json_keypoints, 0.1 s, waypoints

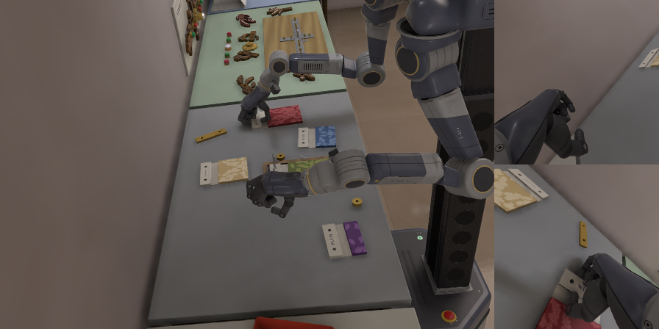R 498 -276 0, -5 -1 -100, 100 6 -5, 18, tips 17 24 106, 17 70 107, 7 44 75, -10 40 66, -22 39 60. L 469 347 164, 54 4 -84, -81 28 -51, 22, tips 16 -21 107, 17 -72 108, 6 -44 74, -10 -40 66, -22 -39 60. Base. Camera 390 1211 944, 9 -80 -60, -99 -1 -14
{"right": {"points": [504.3, -274.7, 119.6, 479.1, -276.6, 0.8, 516.6, -274.4, -1.3], "thumb": [17.0, 24.2, 106.1], "index": [17.0, 69.6, 107.0], "middle": [6.6, 43.8, 74.6], "ring": [-10.2, 40.0, 66.2], "little": [-21.7, 38.9, 59.6]}, "left": {"points": [404.0, 341.9, 264.4, 451.9, 352.7, 153.0, 485.8, 341.2, 174.2], "thumb": [16.3, -21.4, 106.8], "index": [16.5, -72.2, 107.9], "middle": [6.2, -43.8, 74.0], "ring": [-9.8, -40.4, 66.1], "little": [-21.6, -38.8, 59.8]}, "base": [0.0, 0.0, 0.000]}

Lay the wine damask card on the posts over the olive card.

{"right": {"points": [502.9, -275.5, 119.4, 486.6, -276.1, 0.0, 508.6, -274.8, -1.0], "thumb": [17.0, 31.2, 104.1], "index": [18.0, 60.6, 104.0], "middle": [6.6, 43.8, 71.8], "ring": [-10.2, 40.0, 63.3], "little": [-20.7, 39.9, 57.6]}, "left": {"points": [405.1, 341.9, 265.0, 453.0, 352.3, 153.5, 487.1, 340.9, 174.9], "thumb": [17.2, -22.0, 106.8], "index": [17.1, -71.9, 107.8], "middle": [6.3, -44.0, 73.7], "ring": [-9.9, -40.7, 65.5], "little": [-21.4, -38.7, 59.9]}, "base": [0.1, -0.2, 0.000]}
